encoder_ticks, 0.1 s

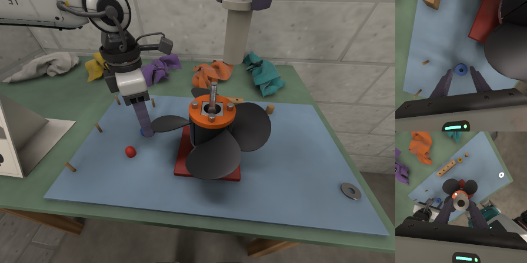R joints 145 8 -108 61 -38 110 -76, 408 -55 323, 0 0 -100, -78 -63 0, 48. L joints 122 31 -116 98 -64 79 -7, 459 142 41, 0 0 -100, -91 -41 0, 56. Torso joints 268. Base. Head 0 48. Camera 149 0 355, 67 0 -74, 0 -100 0
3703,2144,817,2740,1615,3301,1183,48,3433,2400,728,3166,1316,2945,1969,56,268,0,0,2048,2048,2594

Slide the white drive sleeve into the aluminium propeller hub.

3713,2124,836,2754,1635,3291,1225,38,3433,2399,728,3165,1317,2945,1969,56,268,0,0,2048,2047,2593
